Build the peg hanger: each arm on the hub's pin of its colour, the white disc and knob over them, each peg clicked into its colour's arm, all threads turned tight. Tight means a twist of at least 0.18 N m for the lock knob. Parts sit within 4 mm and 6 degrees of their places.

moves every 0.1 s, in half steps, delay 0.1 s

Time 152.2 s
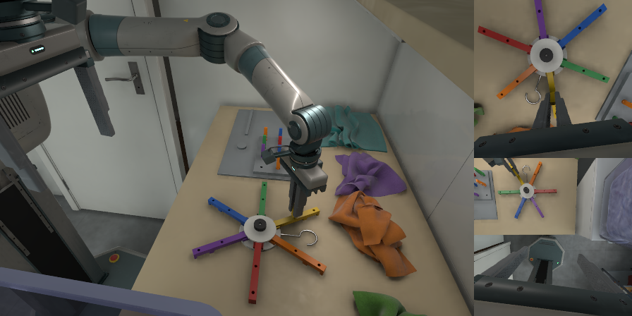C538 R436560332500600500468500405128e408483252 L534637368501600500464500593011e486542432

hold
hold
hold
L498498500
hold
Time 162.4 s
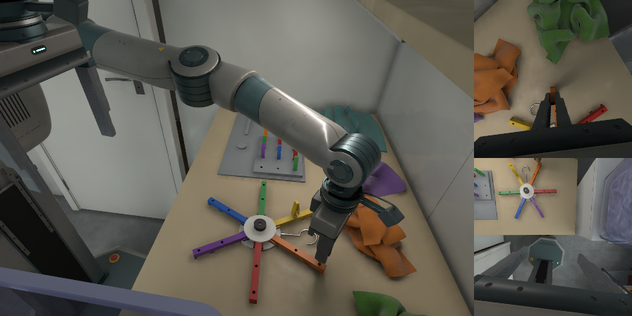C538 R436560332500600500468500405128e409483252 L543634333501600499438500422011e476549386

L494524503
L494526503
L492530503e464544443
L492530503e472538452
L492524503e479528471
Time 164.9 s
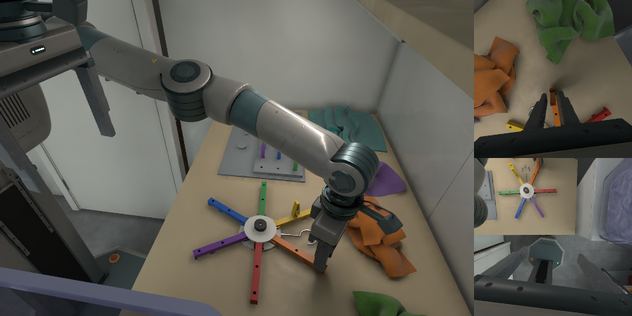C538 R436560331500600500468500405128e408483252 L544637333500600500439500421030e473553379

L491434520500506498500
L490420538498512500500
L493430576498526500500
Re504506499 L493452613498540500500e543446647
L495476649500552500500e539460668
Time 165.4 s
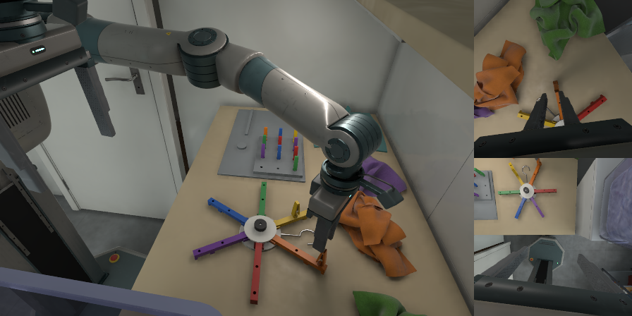C538 R436560331500600500468500405128e408483252 L543625339501600500432501427030e480543395

L495490669500560502500e524472674
L493498682500566502500e514482674
L493498684500568502500e500486668
L493500686500568502500e491492660
L495498683500568502500e480498654
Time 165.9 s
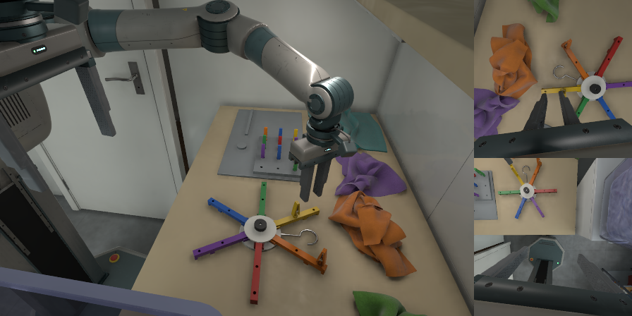C538 R436560332500600500468500405128e409483252 L543624373501600499408501461030e486535431

L495500682500566502500e475500640
L496502675502564502500
L496508653502556500500
L495514627502546500500
L495514588500532500500
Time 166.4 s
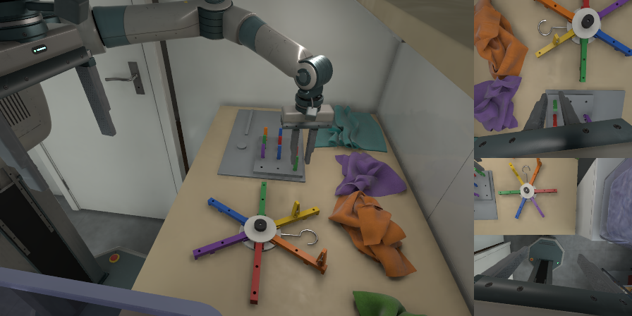C538 R436560332500600500468500405128e409483252 L543625410501600499400501507030e479535464

L497512553500520500500
L496506525
L497502509502504500500
L496498503
hold
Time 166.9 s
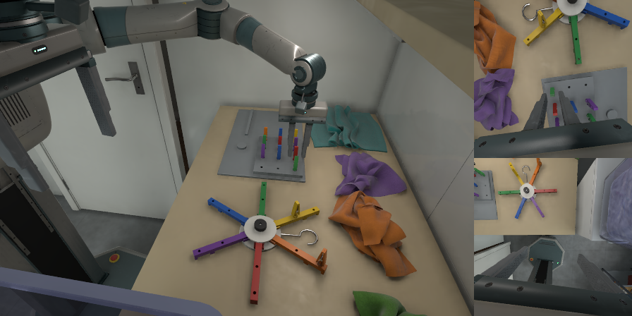C538 R436560332500600500468500405128e409483252 L543627417500600499401500516030e478536469

hold
L498496498500500500500
hold
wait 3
L497512496
L499528494
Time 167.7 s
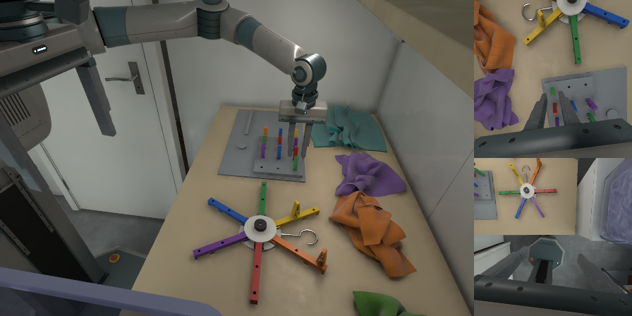C538 R436560332500600500468500405128e409483252 L543627417500600499401500516030e478536469

Re502506500 L499542494e510520476
L499546496502500500500e508520476
L498538498e507518481
L496530499
L496520499500500500500
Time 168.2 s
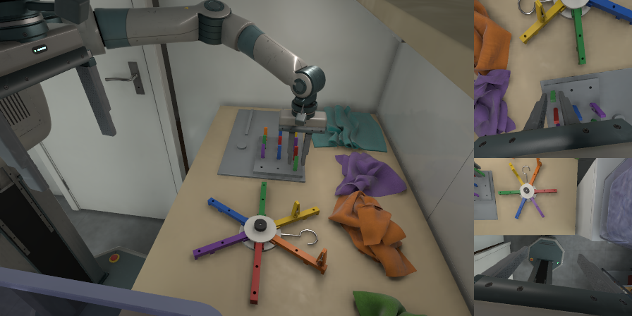C538 R436560332500600500468500405128e409482252 L543636416500600500401500516030e479540466

L498510498
hold
hold
hold
L498498498500500500470
hold
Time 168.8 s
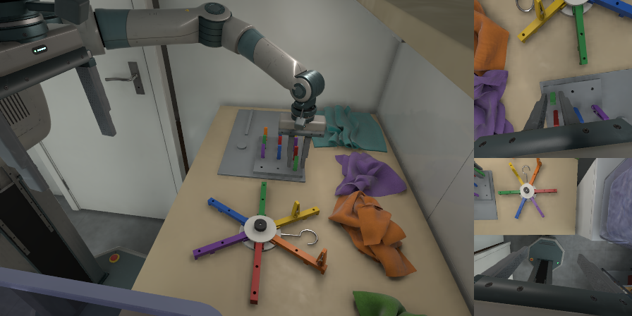C538 R436560332500600500468500405128e409482252 L543637416500600500401500516030e479541466

hold
hold
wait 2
L496476499
L491456495
L478438479
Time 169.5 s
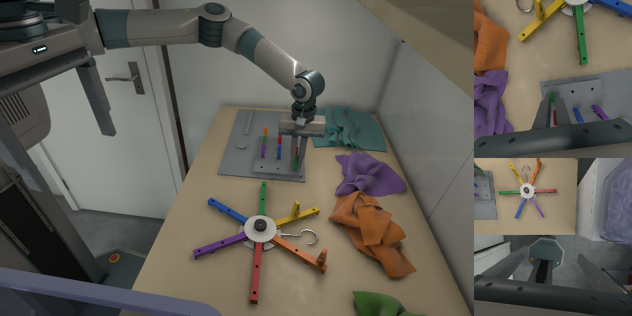C538 R436560332500600500468500405128e409482252 L543637416500600500401500516011e479541466

L458438458500498500500
L431454427e503468491
L408472400
L390488381500498500500
L386494378500496500500
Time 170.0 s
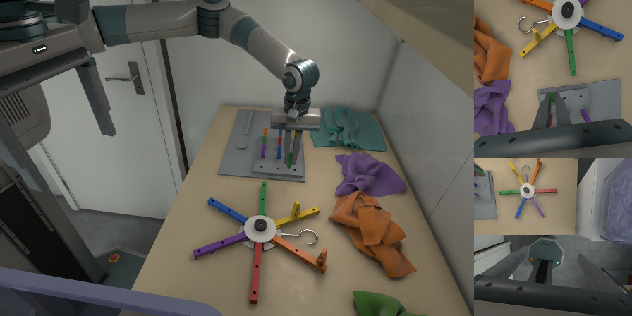C538 R436560332500600500468500405128e409482252 L534627407500600500401500515011e479535467

L398498390e516494453
L416498411e515494455
L441498439e510494466
L463498464
L481498483
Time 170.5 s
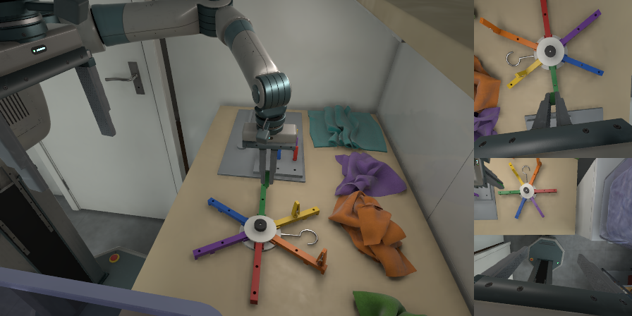C538 R436560332500600500468500405128e409482252 L516627386501600500401501513011e481532460

hold
hold
hold
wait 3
L498510498500498500500
L500524498
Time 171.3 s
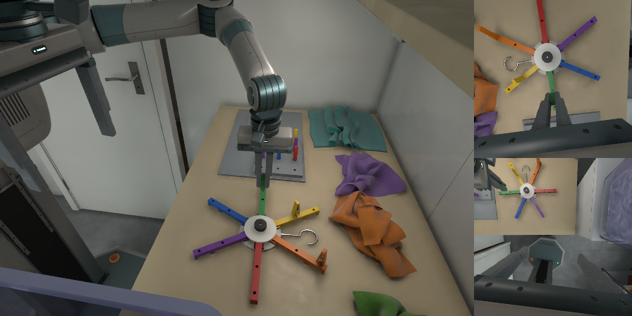C538 R436560332500600500468500405128e409483252 L514627384500600500401500513011e481532458

L500534498
L500536498
L498534498
L498528498
L498526500
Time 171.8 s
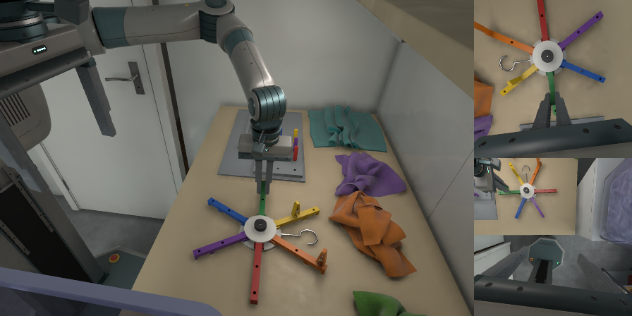C538 R436560332500600500468500405128e409483252 L514634384500600500401500512011e482536457

L498526500
L498528500
L498532500
L498530500
hold
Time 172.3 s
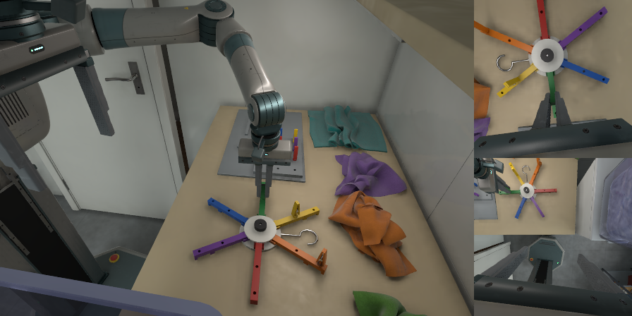C538 R436560332500600500468500405128e409483252 L514637384501600500401501512011e482538457

L496510501
L496502501
L496500501
hold
hold
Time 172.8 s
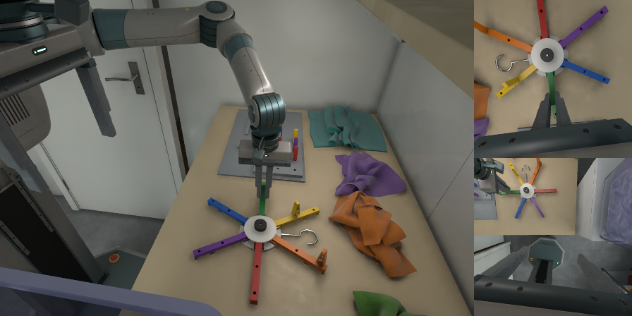C538 R436561332500600500468500405128e409483252 L514637384500600500401500512011e482539457

hold
L498498500
hold
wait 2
L498498500500500500519
hold
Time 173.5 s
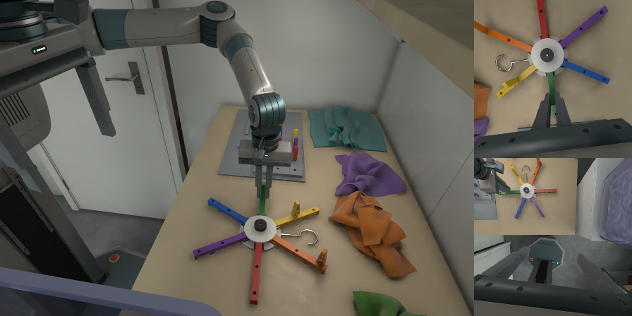C538 R436560332500600500468500405128e409483252 L514637384500600500401500512019e482539457

hold
L496496499
L496490499
L496472499
L498454500
L499436506
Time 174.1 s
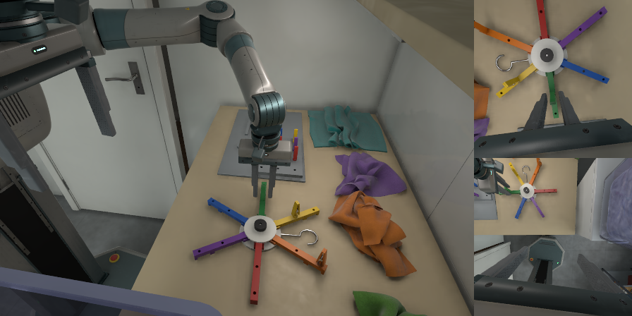C538 R436560332500600500468500405128e409483252 L514636384500600500401500512030e482538457

L500434522
L501450551500502500500
L505472586e477482565
L507488623
L509496647500502500500
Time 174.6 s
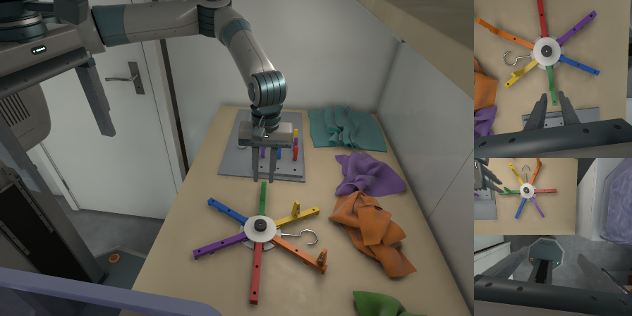C538 R436560332500600500468500405128e409483252 L514626390500600500401500513030e479533464

L509496661500504500500
L509498661e441506607
L507498649e443502593
L507500625502502500500
L504502593
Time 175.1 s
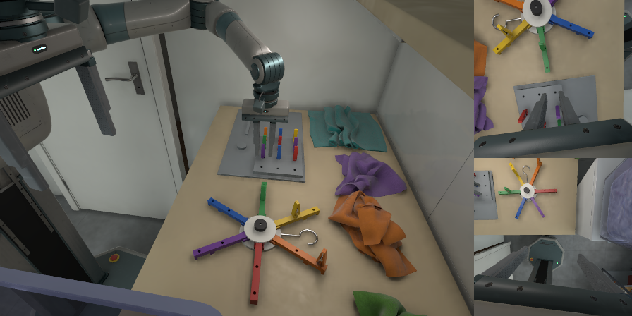C538 R436560332500600500468500405128e409483252 L517626423500600499401500515030e466533490

L502500560
L500500535
L498500514
hold
L498498500500502500500
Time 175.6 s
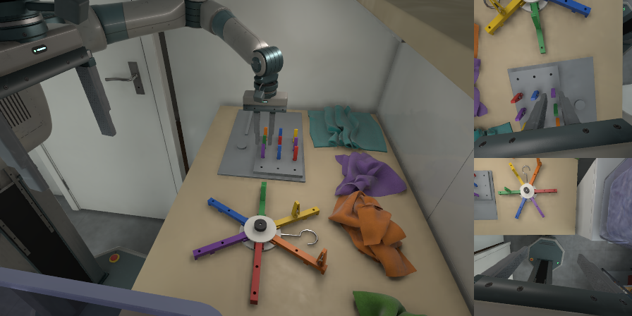C538 R436560332500600500468500405128e408483252 L518626434500600500401500516030e463534494

hold
hold
hold
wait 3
L496514501
L496530501
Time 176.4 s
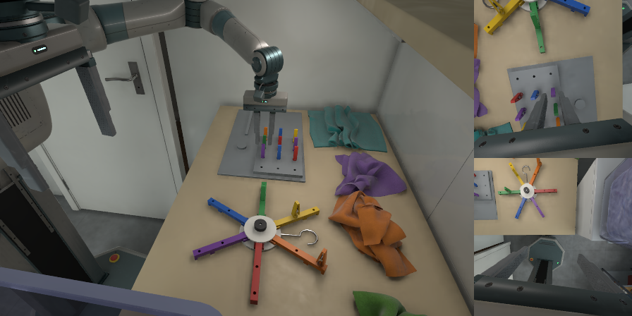C538 R436560332500600500468500405128e408483252 L518626434500600500401500516030e463534494

L496544501
L498546500
L496542499
L496532499
L496520499
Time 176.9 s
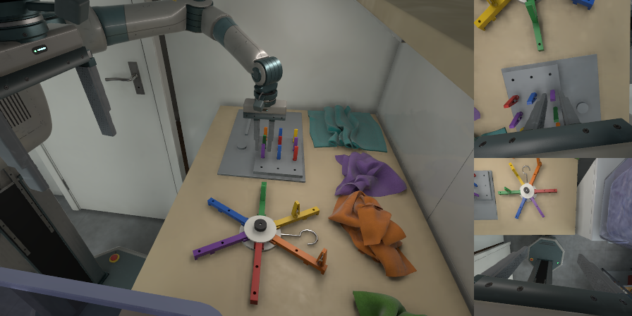C538 R436560332500600500468500405128e408483252 L518634434500600500401500516030e464537494

hold
L498502498
hold
L498498498500500500470
hold
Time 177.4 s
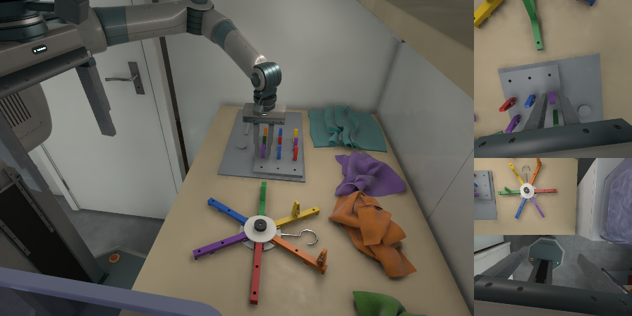C538 R436560332500600500468500405128e408483252 L518637434500600500401500516030e464539493

hold
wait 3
L497476496e503488495
L495456493e503478495
L485440474500506500500
L473440450500516500500
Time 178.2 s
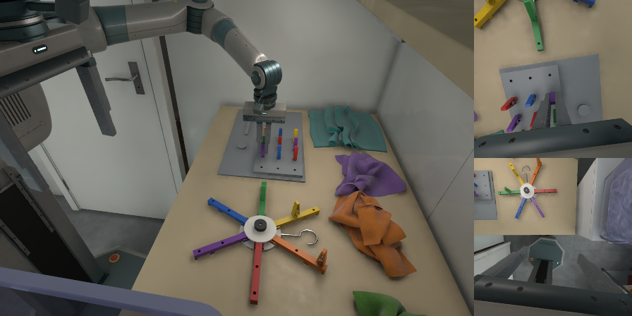C538 R436560332500600500468500405128e409483252 L518635434500600500401500516011e464537493

L454456410500528500500
L438472377502540500500e542486438
L426488350502546502500e555490416
L420496339500550502500e558490403
L417496334498552502500
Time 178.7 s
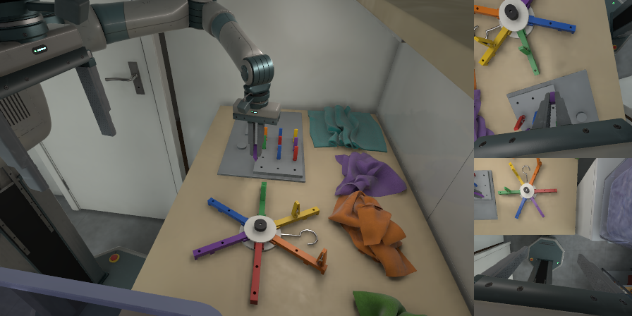C538 R436560332500600500468500405128e409483252 L509627416500600501406500535011e469533486

L415498334498552500500
L415498334498554500500
L415498334498552500500e551504361
L415498334500552500500e547502346
L415498334500552500500e538502343
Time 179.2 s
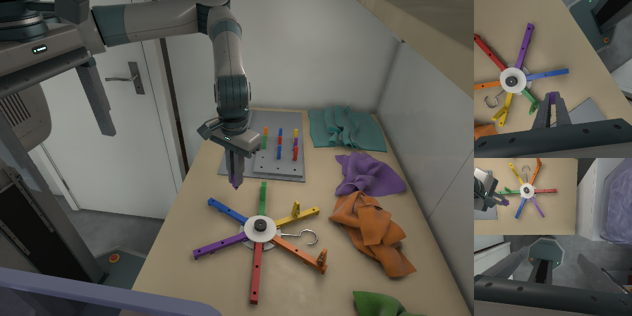C538 R436560332500600500468500405128e409483252 L492627380500600501427499568011e482533457

L417500336498552500500e529506337
L421500345498550502500
L432498366498544500500
L443500392498534500500
L461498428498524500500
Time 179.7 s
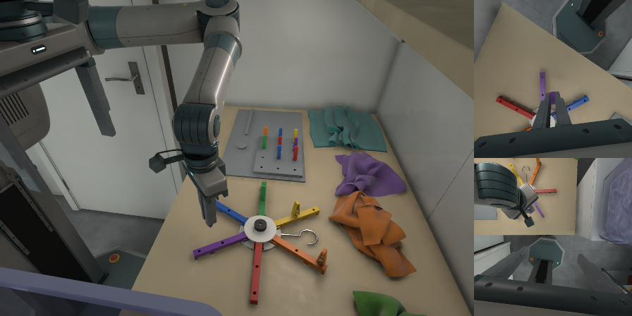C538 R436560331500600500468500405128e409482252 L478627352499600501452499588011e486533432

L476496457
L488498480
hold
hold
L498498500
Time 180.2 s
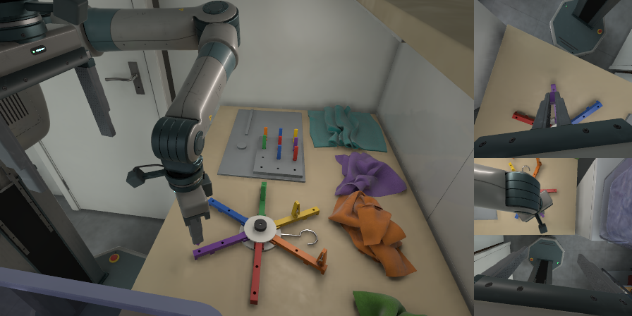C538 R436560332500600500468500405128e409482252 L473627342499600500461499592011e486534422

hold
hold
hold
L498498502
L499498504
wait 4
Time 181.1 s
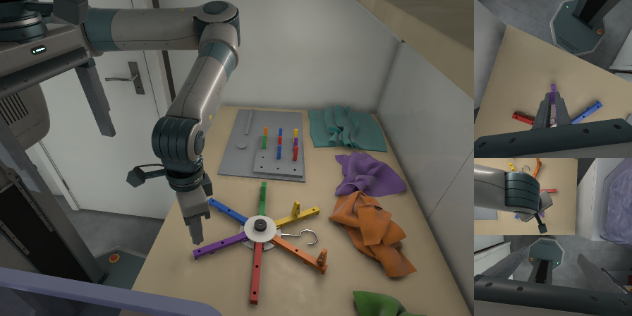C538 R436560332500600500468500405128e409482252 L473627342499600500461499592011e486534422

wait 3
L496512503500502498500
L495526505
L493536505
L494538503
L496532503
L498528500
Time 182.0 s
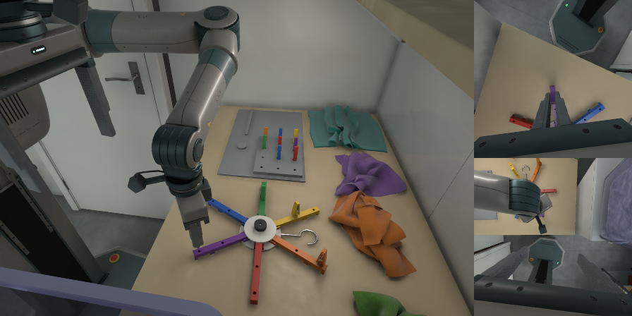C538 R436560332500600500468500405128e409482252 L472632343500600500462500593011e486537422

L498526500
L498526500
L498528500
L500534500
hold
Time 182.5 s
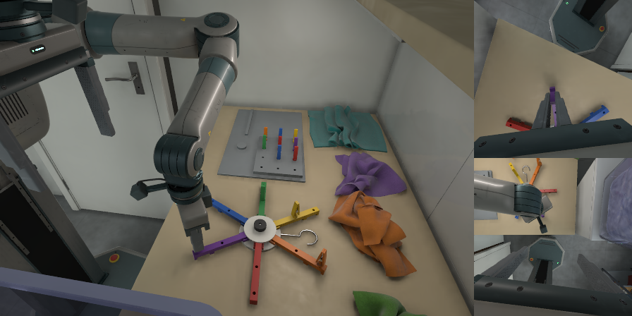C538 R436560332500600500468500405128e409482252 L472636343500600500462500593011e485541421

hold
L498514502
L498504502
L498502502
hold
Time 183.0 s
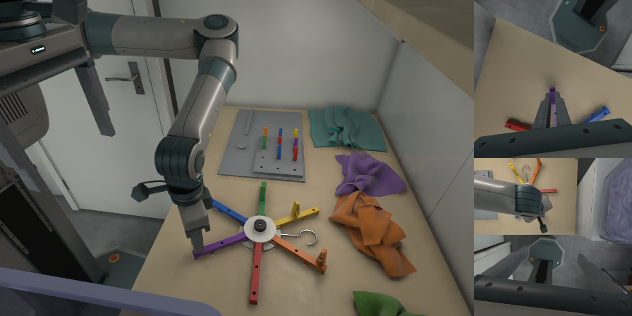C538 R436560332500600500468500405128e409482252 L472637343500600500462500593011e485542421

hold
hold
L498498500
hold
hold
hold
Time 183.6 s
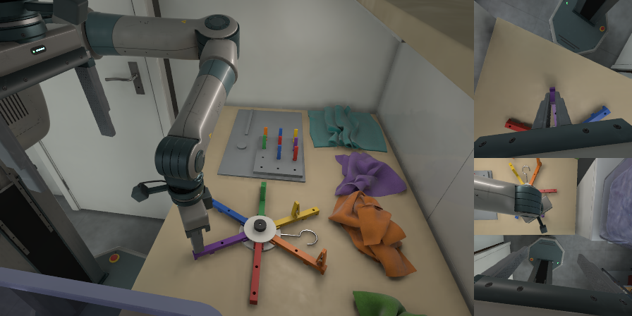C538 R436560332500600500468500405128e409482252 L472637343500600500462500593011e485541422

L498498502500500500519
hold
hold
hold
L498492500
L498474500
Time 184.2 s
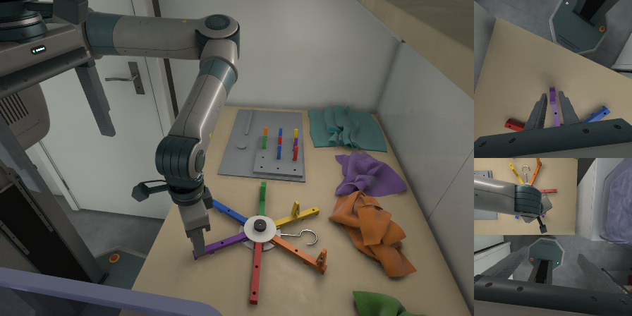C538 R436560332500600500468500405128e409482252 L472637343500600500462500593030e485541422

L501450504
L509428515500496498500
L523424537500490498500
L542442570500478500500
L564464601500468500500e496476606
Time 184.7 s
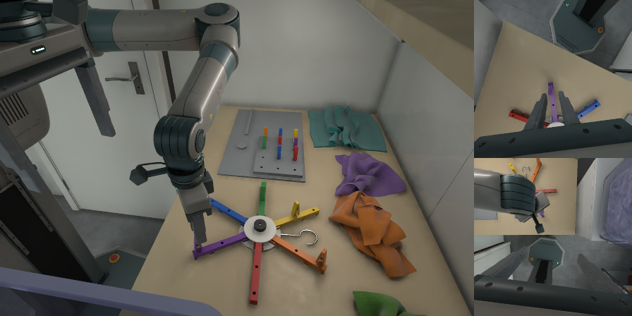C538 R436560331500600500468500405128e409482252 L474627346501600500459500591030e486536425

L580484626500458502500e490484630
L591494639500454500500
L594496646500452500500
L594498648500452500500
L594498648500452500500e466502621
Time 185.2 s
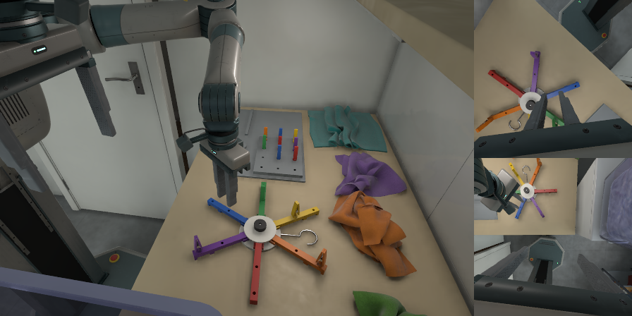C538 R436560332500600500468500405128e409482252 L491624371500600499435500576030e484532450

L594498648500452500500e462500612
L596498648502450500500e464500596
L596500648502450500500e462504588
L596498648502450498500e464502575
L594498646502452498500
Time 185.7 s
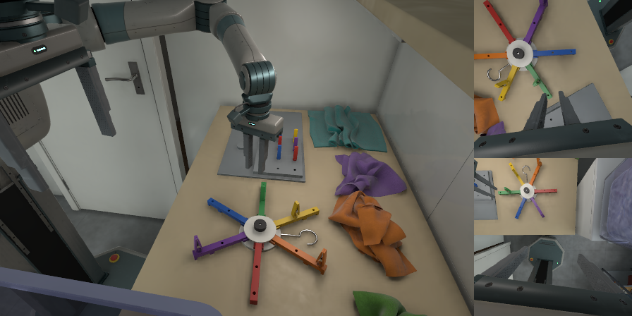C538 R436560332500600500468500405128e409482252 L511624400499600499413500550030e476533473

L591498643500454498500
L583502630500458500500
L570510610502464500500
L553514584502472498500e496512511
L533512553502482498500e498504502
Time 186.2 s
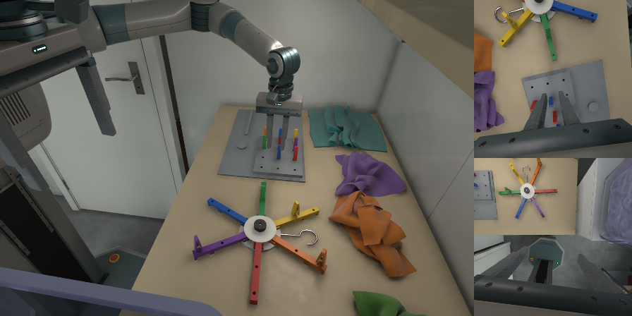C538 R436560332500600500468500405128e409483252 L529625428500600499402500520030e469535485

L519508529
hold
hold
hold
hold
L498498498500498500500
